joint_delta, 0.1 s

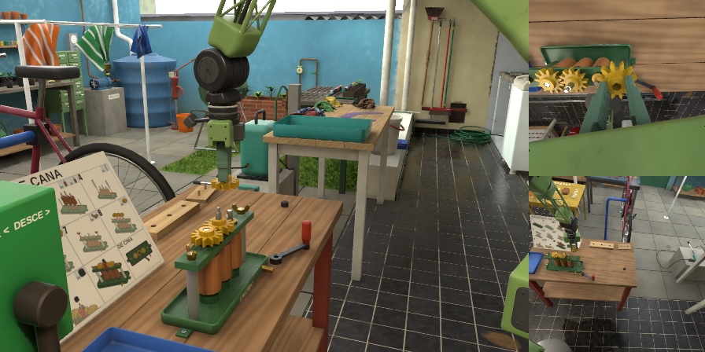R joints -10 41 111 -1 28 -26, 793 132 218, 0 -1 -100, 60 -80 1, 26. Torso joints 775. Base. Camera 59 792 524, 65 -70 -29, -73 -68 0

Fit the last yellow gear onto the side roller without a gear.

R474482523500495514474 B500500500
